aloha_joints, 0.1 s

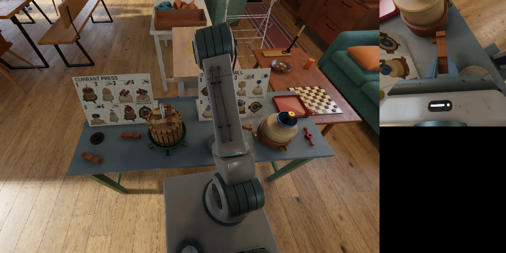R joints -7 48 -18 116 139 -39 146, 437 -192 113, -28 -58 -77, -90 44 0, 24. Torso joints 540. Base. Head -8 57. Camera -7 140 819, 54 -8 -84, -15 -99 0
[-0.114, 0.838, -0.313, 2.023, 2.434, -0.680, 2.540, 0.21, 0.540, 0.000, 0.000, 0.000, -0.147, 0.989]

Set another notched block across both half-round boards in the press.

[-0.183, 0.745, -0.298, 2.030, 2.388, -0.736, 2.484, 0.00, 0.540, 0.000, 0.000, 0.000, -0.146, 0.989]
